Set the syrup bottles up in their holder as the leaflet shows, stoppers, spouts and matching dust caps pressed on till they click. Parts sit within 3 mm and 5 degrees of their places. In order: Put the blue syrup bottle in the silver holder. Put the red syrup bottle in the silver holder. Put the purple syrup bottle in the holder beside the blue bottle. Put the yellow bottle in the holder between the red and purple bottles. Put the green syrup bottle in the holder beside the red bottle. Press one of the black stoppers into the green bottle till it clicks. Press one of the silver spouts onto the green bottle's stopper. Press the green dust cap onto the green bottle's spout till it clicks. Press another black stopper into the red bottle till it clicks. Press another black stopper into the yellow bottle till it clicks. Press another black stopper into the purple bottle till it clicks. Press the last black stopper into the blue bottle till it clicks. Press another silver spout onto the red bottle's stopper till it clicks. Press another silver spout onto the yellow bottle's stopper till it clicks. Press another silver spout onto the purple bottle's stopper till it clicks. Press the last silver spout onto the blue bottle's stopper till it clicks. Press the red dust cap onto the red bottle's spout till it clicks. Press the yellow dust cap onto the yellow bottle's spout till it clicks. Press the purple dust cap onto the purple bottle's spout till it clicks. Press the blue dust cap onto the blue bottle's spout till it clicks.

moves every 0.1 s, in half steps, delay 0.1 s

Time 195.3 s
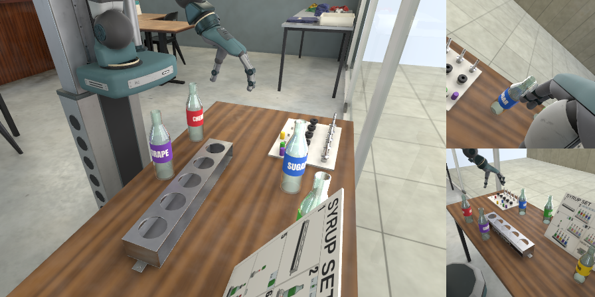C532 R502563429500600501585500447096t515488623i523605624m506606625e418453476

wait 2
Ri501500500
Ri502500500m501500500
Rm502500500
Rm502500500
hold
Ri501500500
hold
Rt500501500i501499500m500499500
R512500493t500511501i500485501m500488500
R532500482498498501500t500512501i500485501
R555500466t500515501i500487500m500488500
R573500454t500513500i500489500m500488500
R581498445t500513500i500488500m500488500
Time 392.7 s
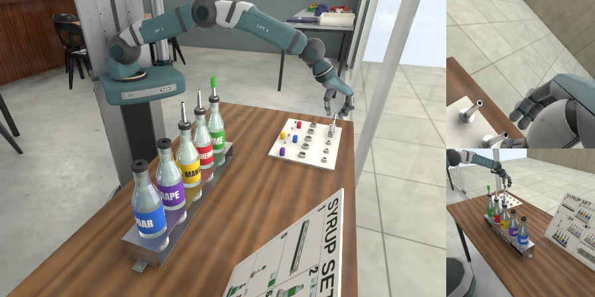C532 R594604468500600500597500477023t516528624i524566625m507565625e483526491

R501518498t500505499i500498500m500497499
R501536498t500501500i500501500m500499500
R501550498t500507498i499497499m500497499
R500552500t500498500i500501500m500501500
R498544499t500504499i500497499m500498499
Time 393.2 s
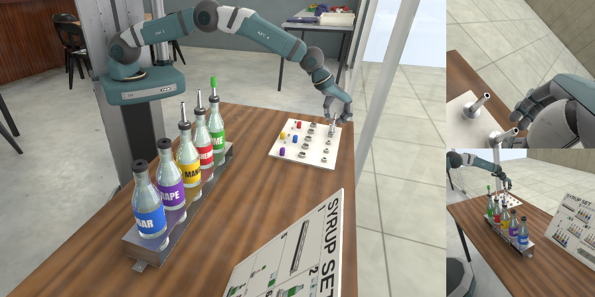C532 R595612468500600500597500477017t516532623i523564625m507563625e484530491

R500530500t501508498i500495499m500496499
R500516500t501514496i499493498m499493498
hold
Rt499492503i500504502m500504502
Rt499487504i501505502m501506502
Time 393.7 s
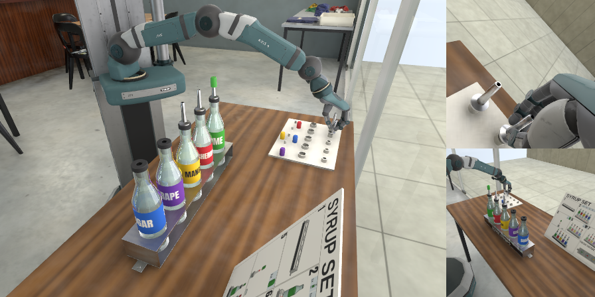C532 R595618468500600500597500477003t516541621i523559624m506558623e486533490

Rt499485504i501506502m501507502
R500496500t499493501
R500472500t500498500
R500446500
R497432500
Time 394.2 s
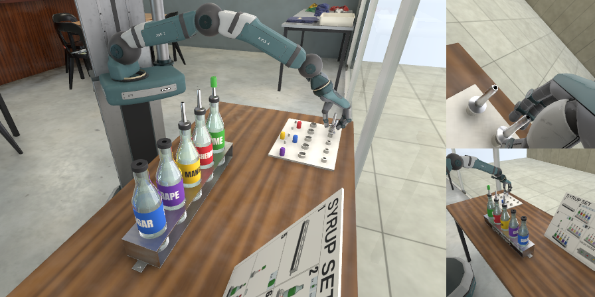C532 R595614468500600500597500477023t515527625i524566626m507566625e485532490

R497440500
R500464500
R500486500
hold
R500500500
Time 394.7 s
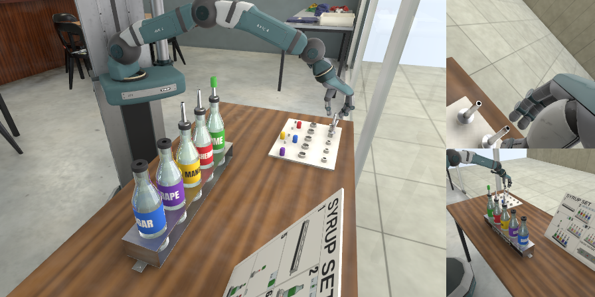C532 R595604468500600500597500477023t515528625i524566626m507566625e483526491

R501504498
R506518499
R510534497
R506546499
R497552500
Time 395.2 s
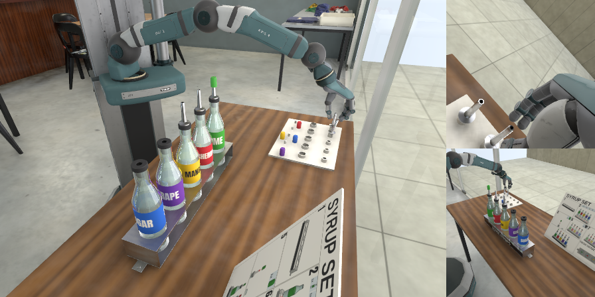C532 R596609468500600500597500477023t515528625i524566626m507566625e484530491

R490544503
R490536503
R494518501
R497506500
hold
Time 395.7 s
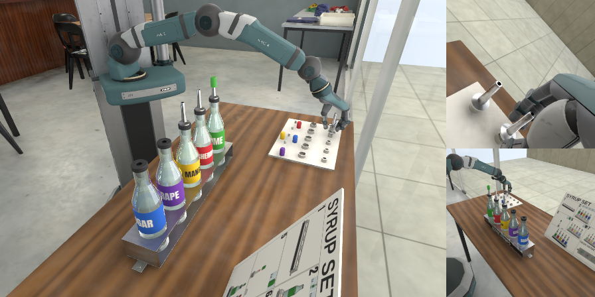C532 R594618468500600500597500477023t515528625i524566626m507566625e485533490

hold
R500500500t500506500i500493500m500495500
hold
Rt500506500i500493500m500494500
Rt500505500i500493500m500494500
Rt500505500i500493500m500494500
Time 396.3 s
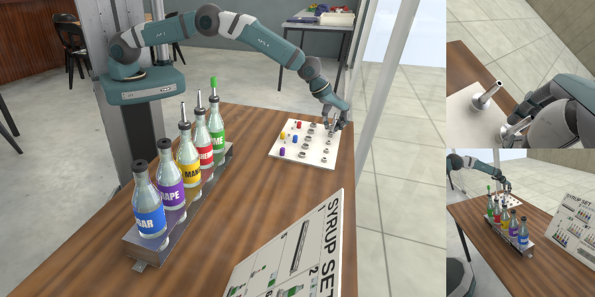C532 R594618468500600500597500477012t515533625i524559626m507561626e485533490

Rt500505500i500492499m500494500
Rt500505500m500494500
Rt500503499i499497499m499498499
Rt501508497i498497499m499497498
Rt501509496m499497497
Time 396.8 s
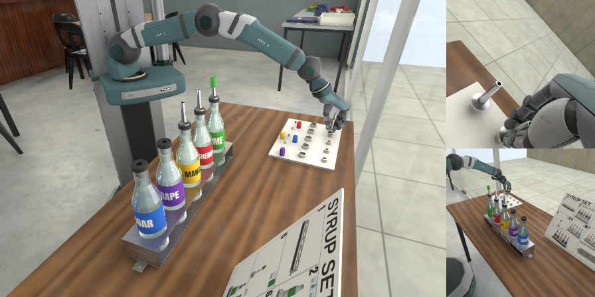C532 R594618468500600500597500477002t515536625i525552626m507555627e485533490

R500496500t501508497
R497474498t501508497i499494498m500495497
R490448493
R466432475500504500500
R444432458500508500500t500509497m500495498
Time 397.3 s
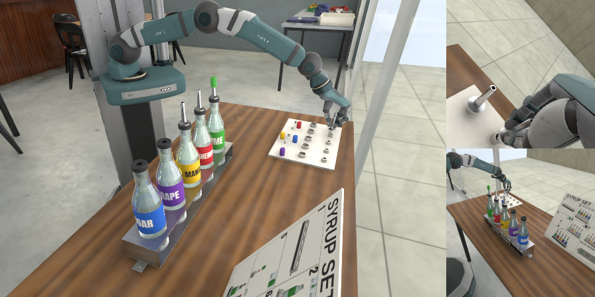C532 R594613468500600500597500476001t515538624i524552626m506555625e484529490

R429436445500512500500
R422444440502512501500t501511497
R418450436500514503500i498494498m499494498
R416454435500514503500
R416456435499514502500
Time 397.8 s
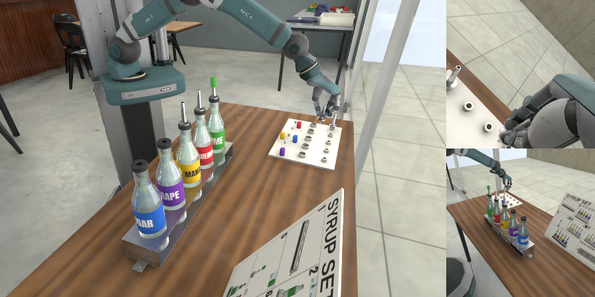C532 R576597455500600500594500467000t515538624i524552626m506555625e472508487

R416458435499514502500m500494497
R414458434499516502500
R414458431502516501500
R416458432502516501500
R417458434500516503500
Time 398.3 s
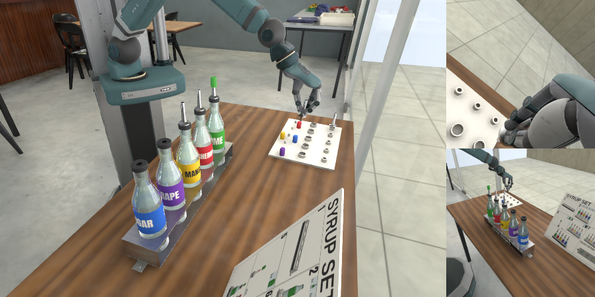C532 R555586439501600500589499455000t515538624i524551626m506555626e457494484

R414458434499518502500
R413458433500518500500
R413458433500518500500
R416460432500518503500
R416460432500518503500
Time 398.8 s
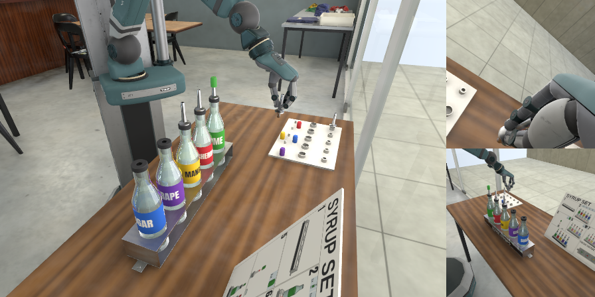C532 R533576423501600500581499441000t515538624i524551626m506555626e443485483

R416458432500520500500
R414458434500520500500
R413458433499520502500
R413458433499520502500
R413458433500520500500
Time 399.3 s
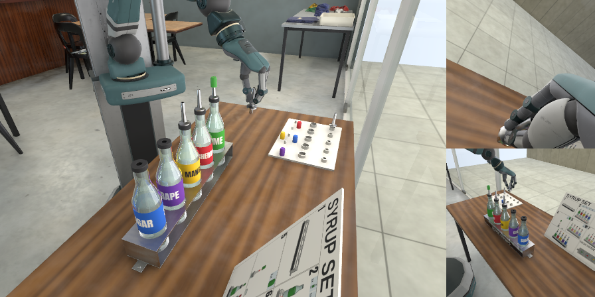C532 R512565406500600500570500428000t515538624i524551626m506555626e431480483

R414458434500520500500
R413458433502520501500
R413462433500520503500
R411464432499520502500
R408472432500520500500
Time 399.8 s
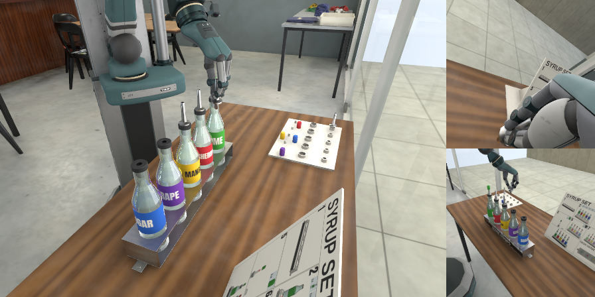C532 R491554390500600500556500417000t515538624i524551626m506555626e424479483

R407484431500522500500
R413510436500520500500
R424534441499516502500
R447550461499510502500
R473552480500506500500
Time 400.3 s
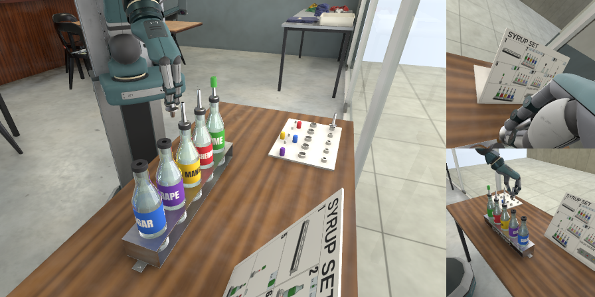C532 R470554374500600500540500408000t515538624i524551626m506555626e420480477

R489534494
hold
hold
hold
R498506496
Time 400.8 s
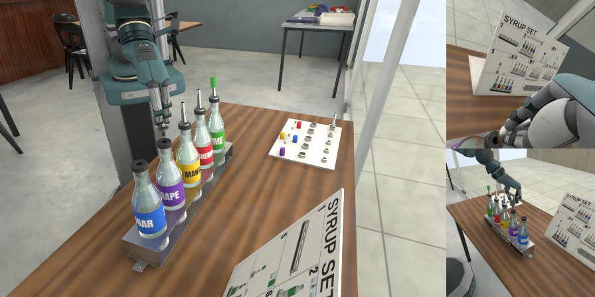C532 R466561371500600501538500407000t515538624i524551626m506555626e420481474

R499512492
R500516493
R501518498
R500520503
R498518503
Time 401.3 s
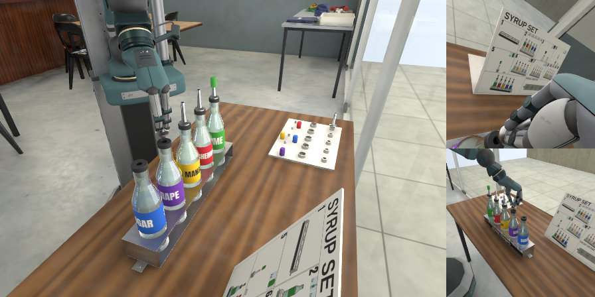C532 R466564370500600501538501407000t515538624i524551626m506555626e421482473

R499510502
hold
R500500500
hold
hold
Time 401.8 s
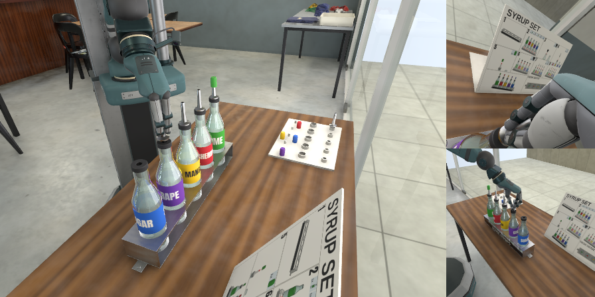C532 R466566371500600500538500407000t515538624i524551626m506555626e421482472

R499508502
R499516504
R498524503
R499526502
R499532502500500500500
R499538502
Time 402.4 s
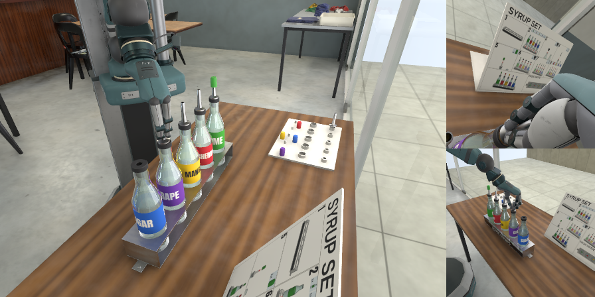C532 R466569371500600499537499407000t515538624i524551626m506555625e421482472

R499534502
R499532502
hold
hold
R499524502t501506498i499497499m500498499
R499516502t500501500i500501500m500499500
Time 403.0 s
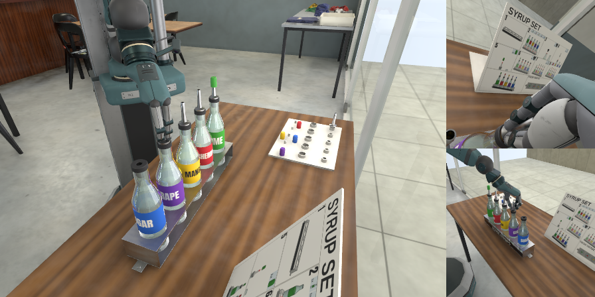C532 R466570371501600498537498407000t515537624i524551626m506554624e421482472

R500506500t500498500i500502500m500502500
R499492502t500496500i500506500m500505500
R500466500t500490499i500513499m500512500
R500436500t500490500i501515500m500513501
R503410502t500495500i499510500m500507501
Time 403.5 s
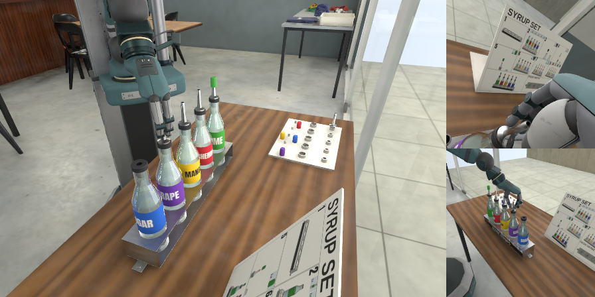C532 R466565371500600500538500407015t515531624i524560625m506562624e421482473

R510398510500498500500i499503500
R531400525500492500500m500499500
R552416544502486501500
R573452559502482501500
R586484569500480500500
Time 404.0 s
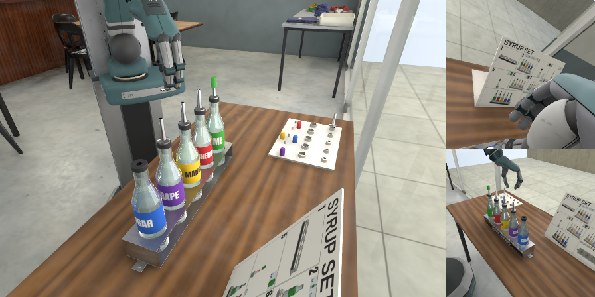C532 R473542378500600500544500410023t515528624i524566625m506566625e419479480

R592514574500478500500
R592528574500478500500
R591540572501478498500
R590542574501478498500
R590544574501478498500
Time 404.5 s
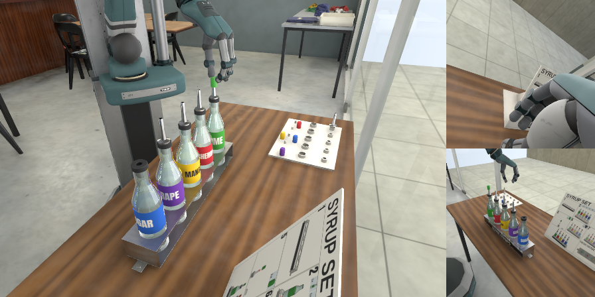C532 R496547396500600500560500420023t515528624i524566625m506566625e423477486

R590544574500478500500
R590546574501478498500
R588544573501480498500
R588544573501480498500
R590544574500478500500
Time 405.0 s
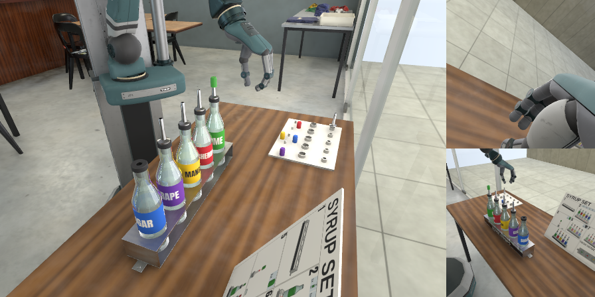C532 R517559414500600500574500433023t515528624i524566625m506566625e430479487

R590544574500480500500
R588542573501480498500
R588542573501480498500
R588544573501480498500
R588544573501482498500
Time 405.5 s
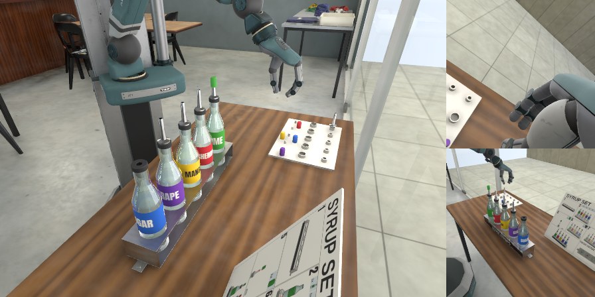C532 R540570432499600500585501448023t515528624i524566625m506566625e442484486

R587544574500482497500
R587544574500482497500
R585544573500482500500
R586542572500484500500
R586542572501484498500
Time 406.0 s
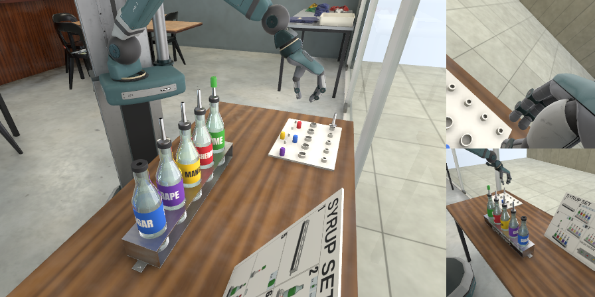C532 R562581450499600500593501463023t515528624i524566625m506566625e457493487

R585544573500486497500
R585544573500486497500
R586544572500486497500
R585546570500486500500
R583548569500486500500
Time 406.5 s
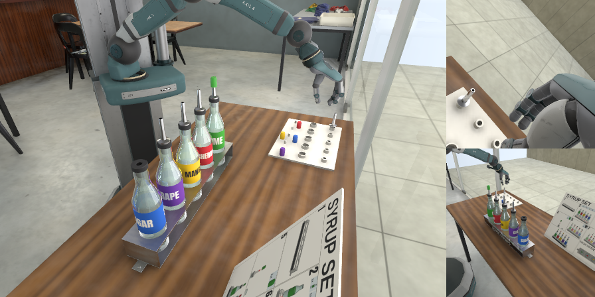C532 R584593468500600500597500475023t515528624i524566625m506566625e473508491

R578548566500488497500
R565544553500492497500
R544536538500494497500
R523522519
R508508509
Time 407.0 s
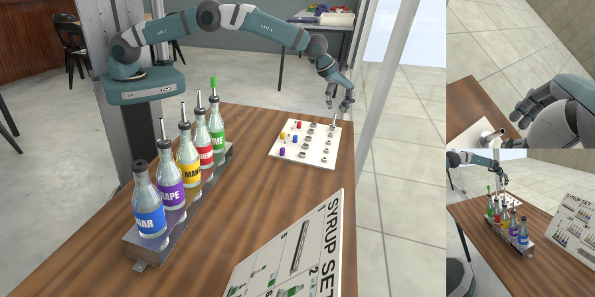C532 R600604481499600500599501484023t515528624i524566625m506566625e486530496

hold
R500500500500500500500
hold
hold
R500518500
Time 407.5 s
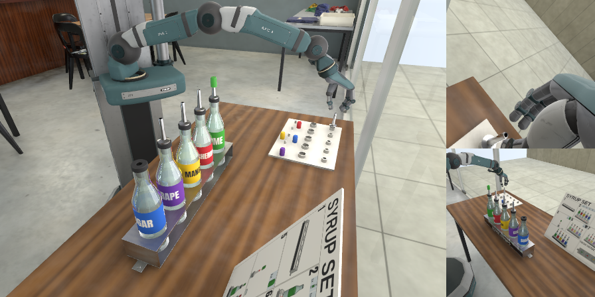C532 R600604482500600500599500484023t515528624i524566625m506566625e486532496

R501538498
R501552498
R501552498
R500542500
R500532500
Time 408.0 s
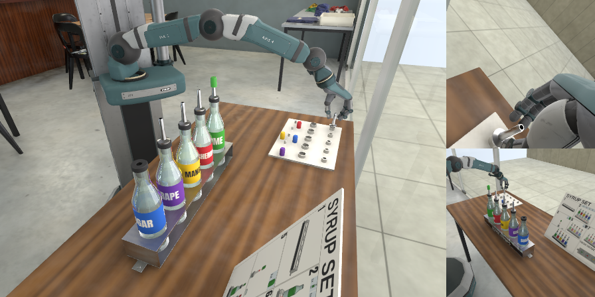C532 R601615481500600500599500484023t515528624i524566625m506566625e488537496

R498516499
hold
hold
hold
Rt500505500i500495500m500495500
hold
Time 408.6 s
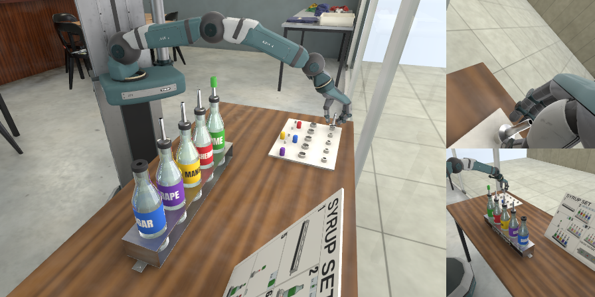C532 R601618481500600500599500484023t515528624i524566625m506566625e488539496

Rt500505500i500495500
Rt500505500i500495500m500495500
Rt500505500i500495500m500495500
Rt500505500i500495500
Rt500505500i500495500m500495500
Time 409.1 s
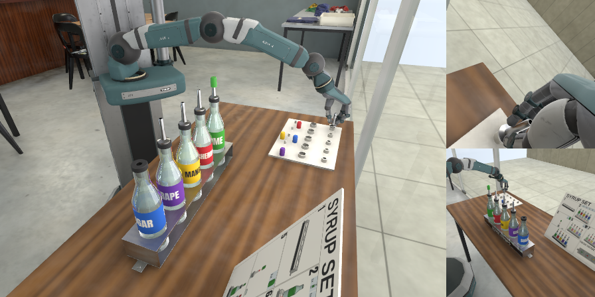C532 R601618481500600500599500484007t515536625i524557626m506558625e488539496

Rt500503500m500495500
Rt500500499i500500499m500495500
Rt500503499i499497499m500500499
Rt501508498i499496499m500499499
Rt501511497i499495499m500499498
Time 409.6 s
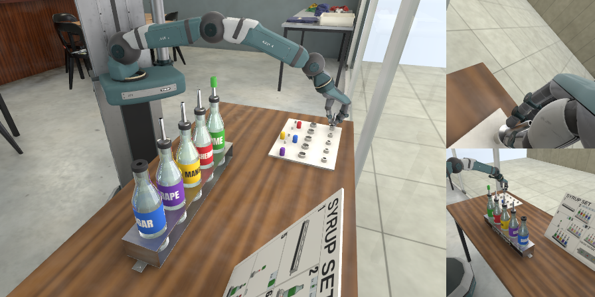C532 R601618481500600500599500484003t515537625i524555626m506554625e488539496

R500496500
R497474498t501508497i499495498m500497498
R492448491500502500500t501507498
R470432470500506500500
R449434447500508500500
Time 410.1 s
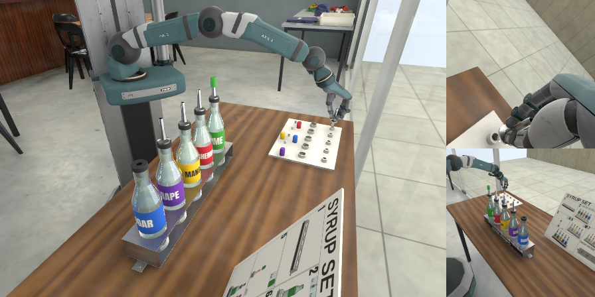C532 R599611480500600500599500483001t515539624i524555626m506555625e487535496

R436440432500512500500
R429448428500514500500
R429454425500514503500t501509497i499494498m500496498
R428458422500514503500t502510497i498494498m500495498
R425460420499514502500t502511497
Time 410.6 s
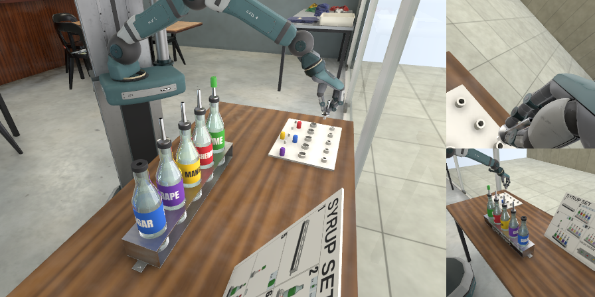C532 R583597463500600500596500472001t515539624i525554626m506555625e476513490

R425462420500516500500i498494498
R425460420500516500500
R425462420500516503500
R425462420500516503500
R425462420499516502500
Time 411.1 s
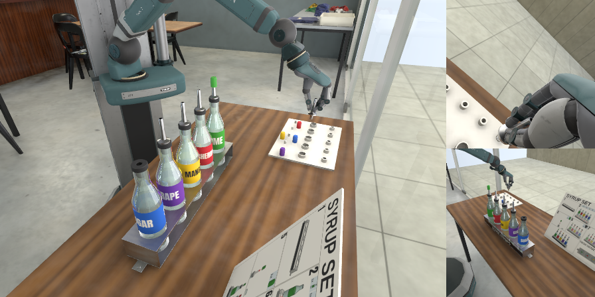C532 R564587443500600500591500459000t515540625i524555626m507555625e463499485

R425462420500518500500
R425462420500518500500
R425462420500518503500
R425462420500518503500
R425462420500518500500t501509497
